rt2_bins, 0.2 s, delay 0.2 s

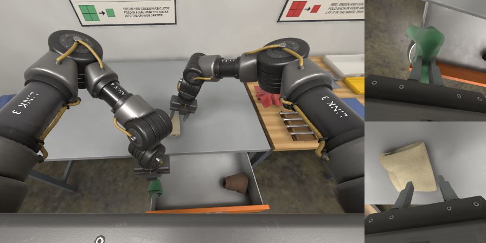R 566 19 898, -1 25 -97, 0 -97 -25, 54. L 297 100 907, 0 4 -100, 6 -100 -4, 16. Base. Head 0 54. Camera 123 0 1486, 58 0 -81, 0 -100 0

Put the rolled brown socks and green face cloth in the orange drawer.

0 128 128 128 128 128 128 129 128 128 128 128 128 128 234 128 128 128 128 128
